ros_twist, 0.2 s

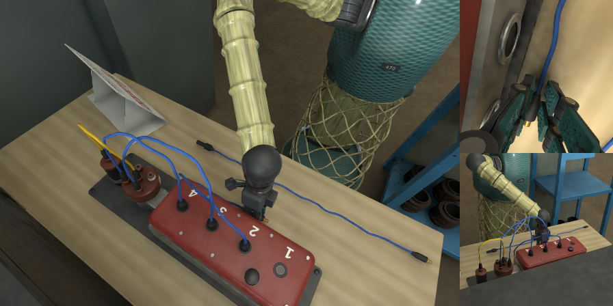R 833 -299 885, 6 5 -100, -98 17 -5, 15. Camera 1123 -275 1566, -55 -20 -81, -35 94 1

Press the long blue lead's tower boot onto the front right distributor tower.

twist: {linear: {x: -0.068, y: 0.003, z: 0.168}, angular: {x: -0.23, y: 0.03, z: 0.09}}
gripper: {position: 0.008}
